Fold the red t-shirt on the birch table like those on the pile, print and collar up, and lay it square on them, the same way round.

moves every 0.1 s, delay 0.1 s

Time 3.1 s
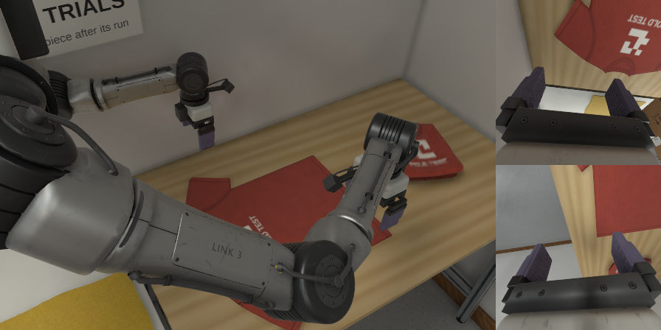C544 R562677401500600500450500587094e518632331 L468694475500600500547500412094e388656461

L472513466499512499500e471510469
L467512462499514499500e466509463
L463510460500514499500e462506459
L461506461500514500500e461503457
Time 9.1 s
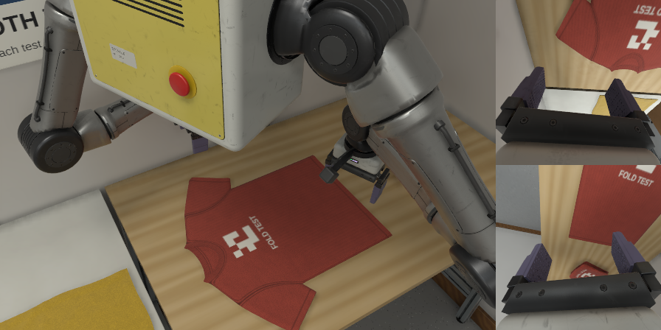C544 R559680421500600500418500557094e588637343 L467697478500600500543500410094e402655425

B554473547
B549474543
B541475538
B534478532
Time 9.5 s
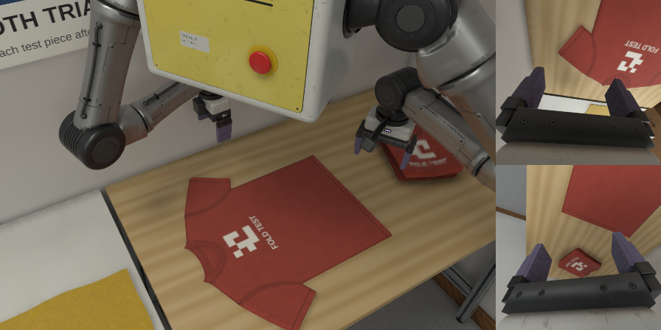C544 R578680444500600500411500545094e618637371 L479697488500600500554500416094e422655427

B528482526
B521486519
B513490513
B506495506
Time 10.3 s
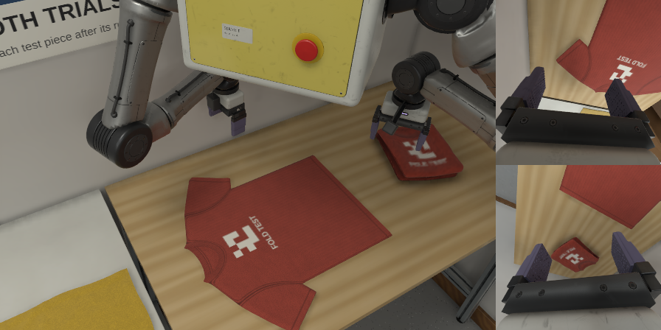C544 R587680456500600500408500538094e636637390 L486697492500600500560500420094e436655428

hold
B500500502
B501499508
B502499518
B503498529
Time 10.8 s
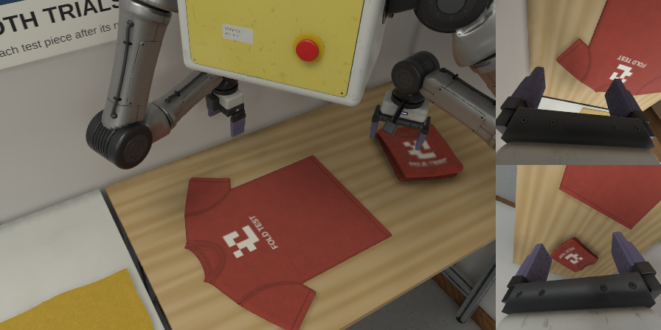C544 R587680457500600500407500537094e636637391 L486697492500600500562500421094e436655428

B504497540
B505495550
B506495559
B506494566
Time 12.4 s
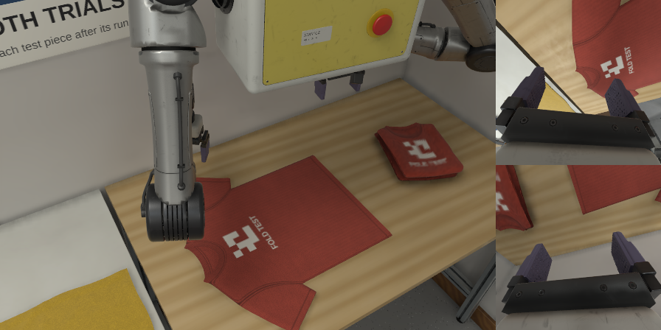C544 R558680506500600500408500462094e640637490 L461697460500600500599500487094e470655379

B501495538
B500496528
B500498517
hold
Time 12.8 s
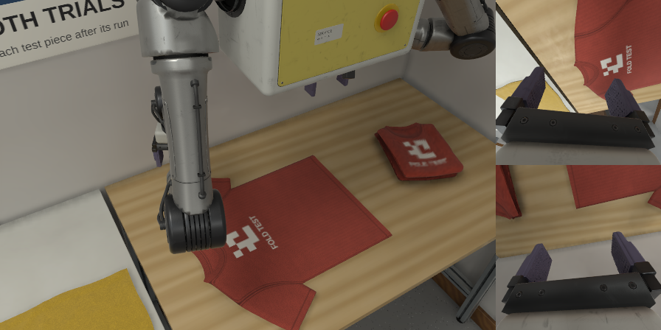C544 R553680509500600500412500452094e635637504 L460697454500600500600500497094e478655374

hold
hold
hold
hold
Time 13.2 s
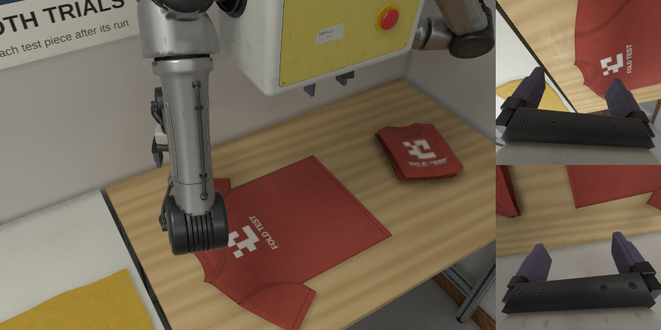C544 R552680509500600500412500452094e634637506 L460697453500600500600500497094e479655374

R501506498500493500497 L500504498500504500497
R502511495500486500495 L501508496500509500495
R502516494500483500500 L502512494500511500500
R502517493500483500500 L502513494500511500500
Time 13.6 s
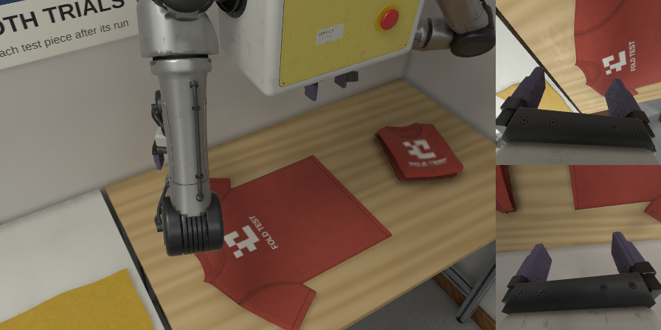C544 R553683508500600500419500441090e634637506 L460700452500600500599500489093e477654373

R502520493500483500497 L502514494500511500497
R503521492500483500495 L502515493500511500495
R503523492500483500500 L502517493500511500500
R503525492500483500497 L502518493500511500497
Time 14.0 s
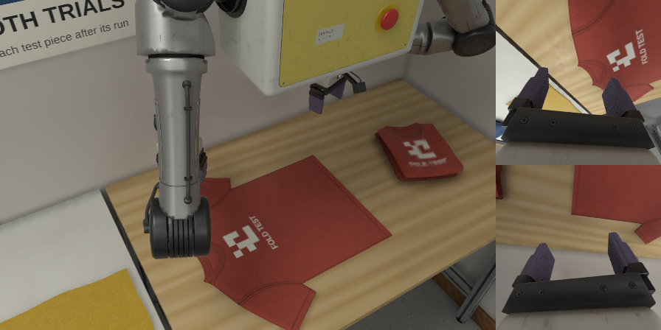C544 R554691505500600500436500423084e635636506 L461706450500600500597500474084e473653369

R503527492500483500500 L502519493500511500500
R503528492500483500497 L502520493500511500497
R503529492500483500500 L502521493500511500500
R502529492500483500500 L502521494500511500500
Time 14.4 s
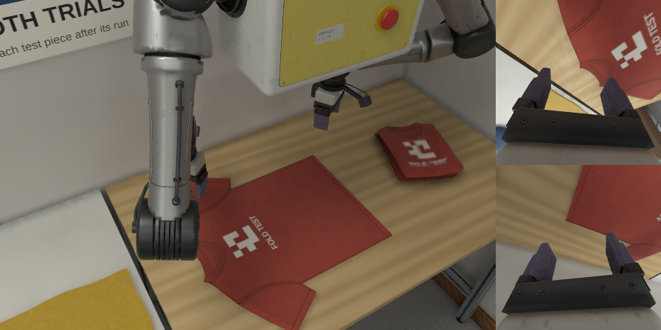C544 R555703502500600500456500410078e634637506 L462714447500600500591500459078e469651367

R502530493500483500500 L502522495500510500500
R502530494500484500495 L502522495500510499495
R502530495500483500500 L502522496500511500500
R502530496500483500500 L501522496501511500500
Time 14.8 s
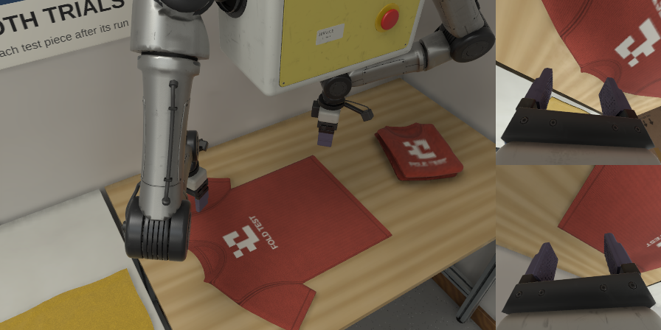C544 R556715499500600501479501402073e632639505 L463723445500600500584500446073e465651367

R502529496500483500500 L501522498501511500500
R502529497500483500495 L501521498500511500495
R501528498500483500500 L501520498500511500500
R501526498499483500497 L501519498500511500497
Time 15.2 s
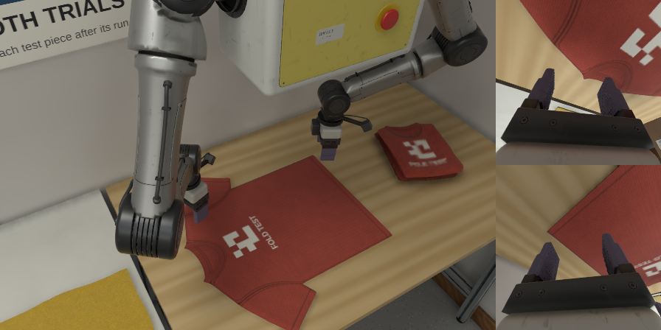C544 R557728498500600501504501400068e628642505 L464732444500600500574500433068e461651369

R501524498499483500500 L501518499500511500500e497503507
R501523499500483500500 L501517499500511500500
R501522499500483500500 L501516500500510500500
R500520499500484501495 L500515499500510500495
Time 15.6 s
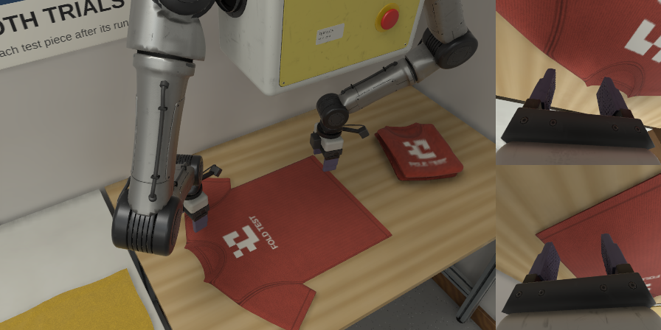C544 R557738497500600500528500404065e624644506 L464740443500600500563500422065e459653372

R500517500500484501500 L500513500500511500500
R500514499500484500500 L500510500500511500500
R500508500500490500500 L500506500
R500503500500496500500
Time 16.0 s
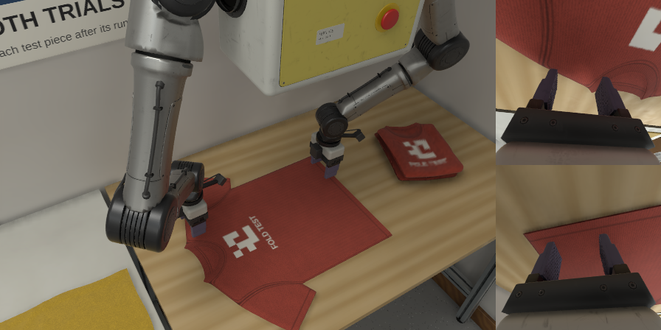C544 R557745497500600500549500413060e620646507 L464745443500600500551500414060e456653375

hold
L500500500
hold
R501502500 L500502500
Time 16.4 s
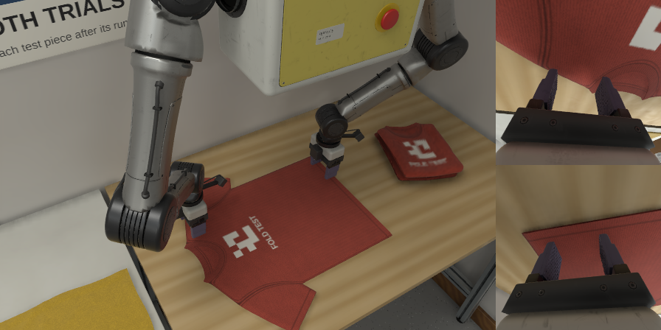C544 R557745497500600500550500414060e619646508 L464745443500600500551500414060e456654375

R502505501 L501505501
R502508501 L502508502
R502509501 L502509501
R501509500 L502509500
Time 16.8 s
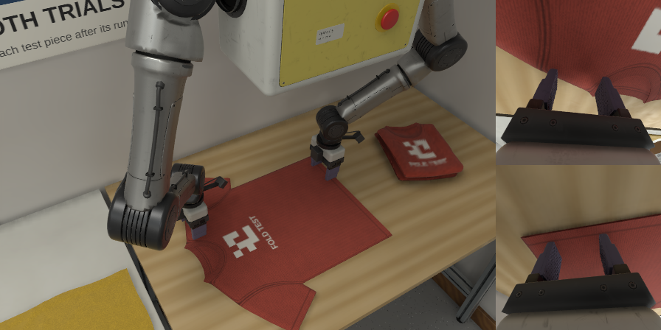C544 R558747497500600500550500413060e619647507 L465747443500600500551500414060e457654376

R501509500 L501509500
R500509500 L501508501
R501507501 L500507500
L500504500
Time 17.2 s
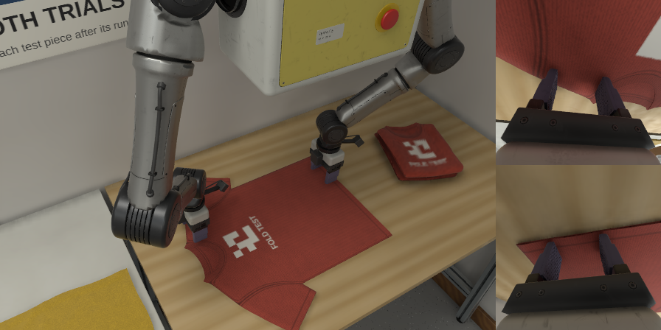C544 R558751497500600500550500413060e617648506 L465751444500600500551500414060e458655378

R500502500
L500502500500501500500
hold
hold
R500502500500500500492 L500502499500500500492
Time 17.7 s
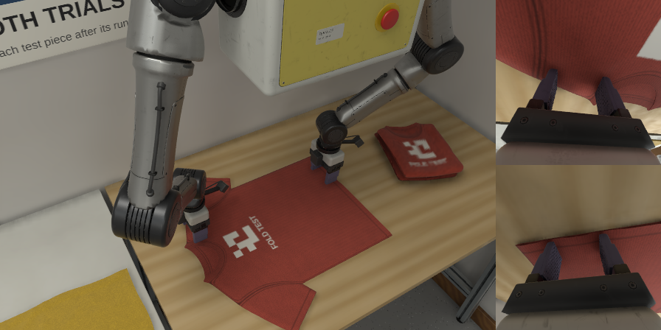C544 R558751497500600500550500413060e617648506 L465751444500600500550500413060e457656379

hold
hold
hold
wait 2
R501502500
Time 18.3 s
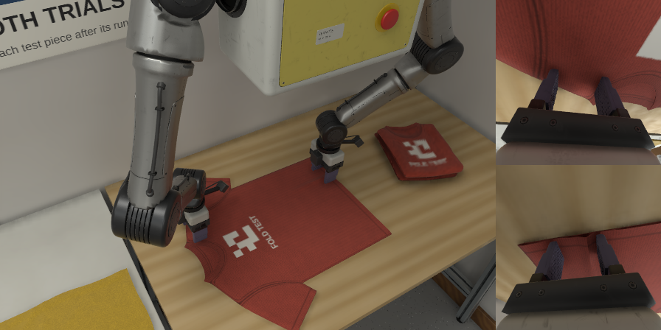C544 R558751497500600500550500413052e617648506 L465751444500600500550500413053e457656379

hold
R501502500500500500495 L499502499500500500494
hold
hold
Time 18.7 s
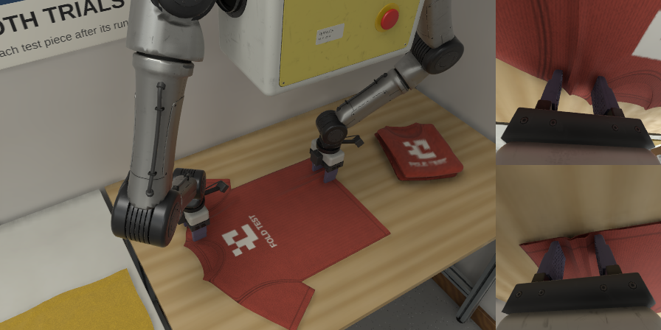C544 R558751497500600500550500413047e617648506 L465751444501600500550500413047e457655379

hold
R501502500500500500493 L499502500500500501494
hold
hold
hold
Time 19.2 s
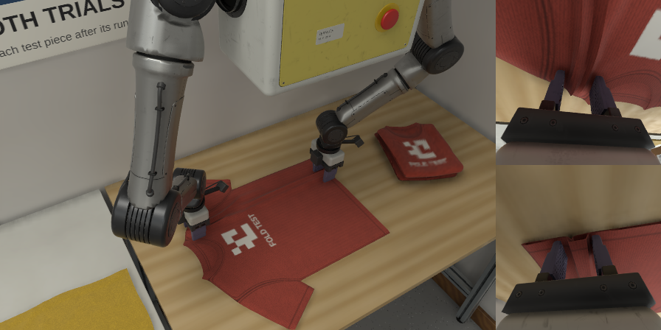C544 R558751497500600500550500413041e617648506 L465751444500600500550500413041e457656379

R500502500500500500494 L500502499500500500494
hold
hold
hold
R501502500500500500494 L500502499500500500494
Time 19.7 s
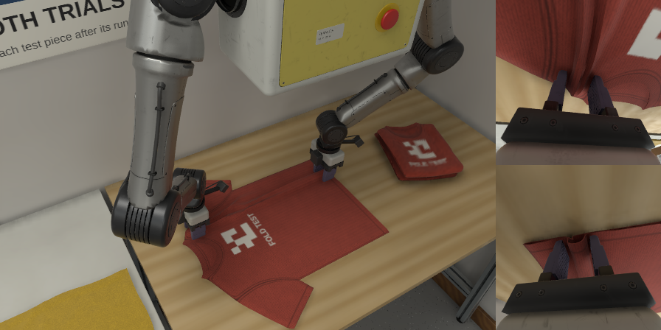C544 R558751497500600500550500413035e617648506 L465751444500600500550500413035e457656379

hold
hold
hold
R500502500500500500494 L500502499500500500494
hold
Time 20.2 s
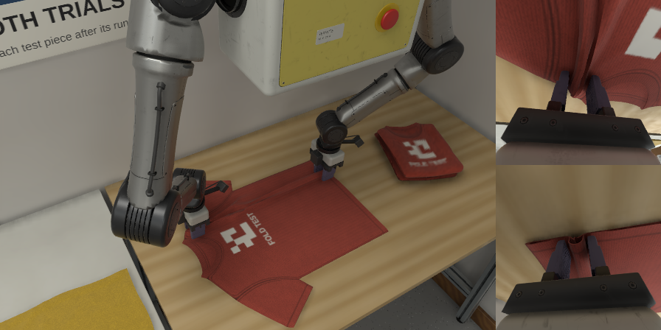C544 R558751497500600500550500413025e617648506 L465751444500600500550500413025e457656379

hold
hold
R501502500500500500493 L499502500500499501493
hold
L500502499500500500500
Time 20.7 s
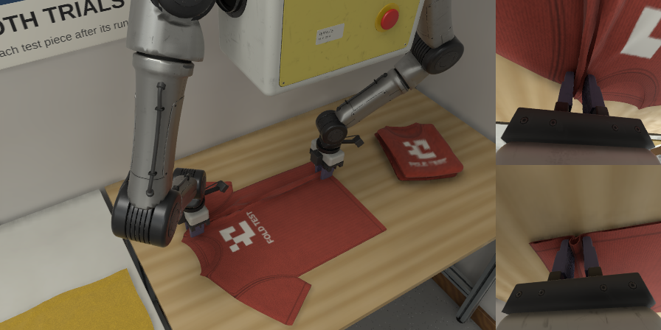C544 R558751497500600500550500413017e617648506 L465751444500600500550500414017e457656379

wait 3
R500502500500500500494 L500502499500500500495
hold
L500502499500500500495
hold
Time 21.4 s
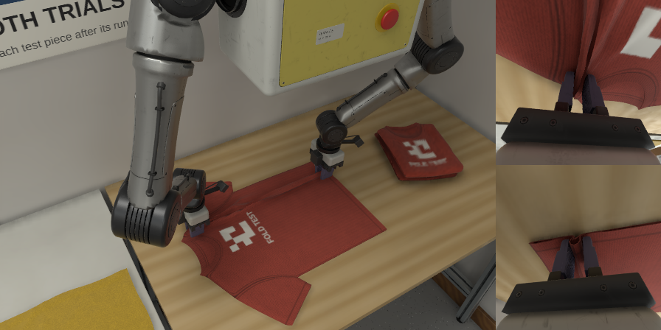C544 R558751497500600500550500413017e617648506 L465751444500600500550500413017e457655379

hold
hold
R501502500500500500494 L499502500500500501494
R501502500500500500494 L499502500500500501494
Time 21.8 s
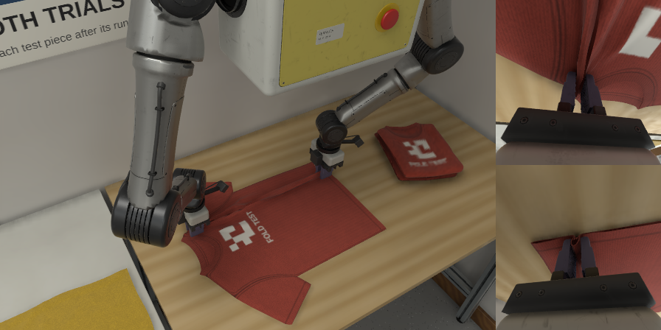C544 R558751497500600500550500413008e617648506 L465751444500600500550500413012e457655379

L499502500500500500494
hold
hold
R501502500500500500490 L500502499
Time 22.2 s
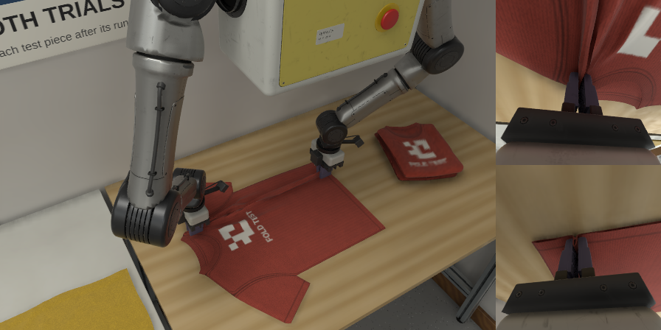C544 R558751497500600500550500413005e617648506 L465751444500600500550500413006e457656379

hold
hold
L500502499500500500490
hold
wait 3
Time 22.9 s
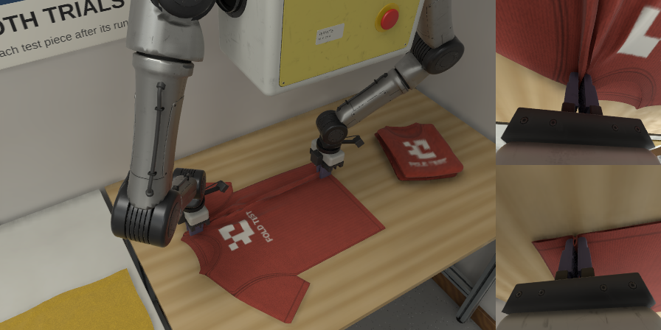C544 R558751497500600500550500413004e617648506 L465751444500600500550500413005e457655379

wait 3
R500497501501500500500 L499496499501500501500
R500492501502500501500 L499491499502500502500
R500487501503500501500 L499486500503499502500
R501483501503500501500e509492505 L499484501
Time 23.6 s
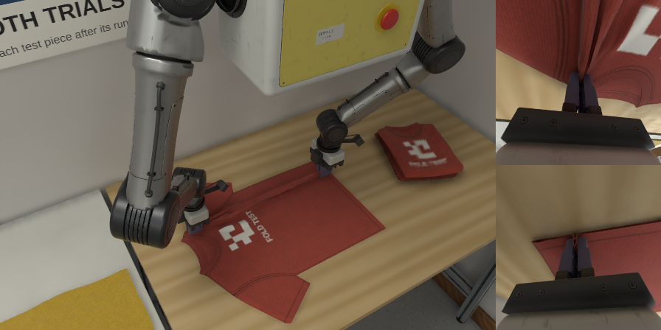C544 R558749498499600501550501413004e618648506 L465749443499600501550502413005e457655377

R500481502502500501500 L499481501502500501500
R499479503502500502500 L499479502503500502500
R499478501502500502500 L499478501503500502500
R500477501503500501500 L499477501503500501500
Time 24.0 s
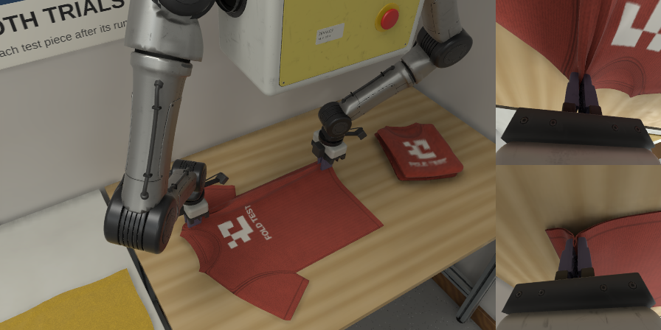C544 R558742498497600505550506413004e622644508 L464742444497600505550506414005e456652373

R499476503503500501500 L498476502503500501500
R498475504503500501500 L497475503503500502500e499494489
R499475504503500502500 L498475504
R499475504 L498475504502500502500
